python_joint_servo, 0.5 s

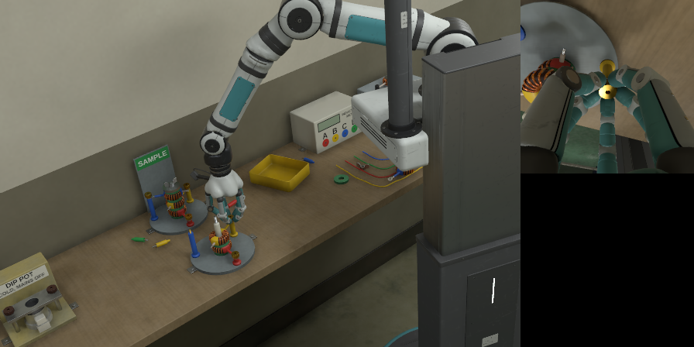R joints -68 64 81 0 34 169, 286 558 78, 1 0 -100, -19 -98 0, 17, tips 0 -16 147, 16 -6 147, 11 13 147, -10 14 147, -16 -5 146. Torso joints 877. Base. Camera -1180 730 1078, 84 -16 -51, -27 -95 -14
arm.servo_j([-1.187, 1.123, 1.412, -0.008, 0.600, 2.952])
arm.gripper.move(0.017)
arm.move_thumb(0.000, -0.016, 0.147)
arm.move_index(0.016, -0.006, 0.147)
arm.move_middle(0.011, 0.013, 0.147)
arm.move_ring(-0.010, 0.014, 0.147)
arm.move_little(-0.016, -0.005, 0.146)
torso.move(0.877)
base.move(0.000, 0.000, 0.000)

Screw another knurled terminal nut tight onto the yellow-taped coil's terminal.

arm.servo_j([-1.187, 1.121, 1.411, -0.006, 0.604, 2.477])
arm.gripper.move(0.021)
arm.move_thumb(0.000, -0.018, 0.147)
arm.move_index(0.018, -0.007, 0.147)
arm.move_middle(0.012, 0.014, 0.147)
arm.move_ring(-0.010, 0.015, 0.147)
arm.move_little(-0.018, -0.005, 0.147)
